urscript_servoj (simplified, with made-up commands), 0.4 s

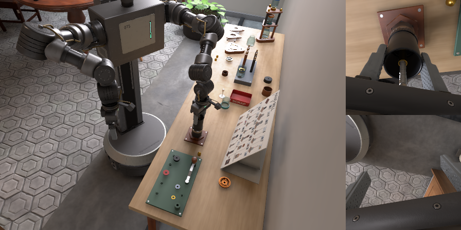R joints -52 136 39 119 -58 13 101, 458 -358 961, 0 0 -100, 83 -56 0, 110. L joints 100 -4 -128 70 -56 22 -5, 591 45 861, 0 0 -100, 14 -99 0, 51. Torso joints 715. Base. Camera 1163 -644 1764, -53 47 -70, 64 77 3
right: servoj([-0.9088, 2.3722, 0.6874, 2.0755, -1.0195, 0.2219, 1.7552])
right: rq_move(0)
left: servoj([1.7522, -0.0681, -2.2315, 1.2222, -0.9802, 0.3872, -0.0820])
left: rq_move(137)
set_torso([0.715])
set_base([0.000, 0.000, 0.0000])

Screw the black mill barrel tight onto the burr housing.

right: servoj([-0.9084, 2.3715, 0.6872, 2.0770, -1.0196, 0.2211, 1.7559])
left: servoj([1.7588, -0.0720, -2.2413, 1.2290, -0.9692, 0.3935, -1.0909])
left: rq_move(156)
set_base([0.000, 0.000, 0.0001])
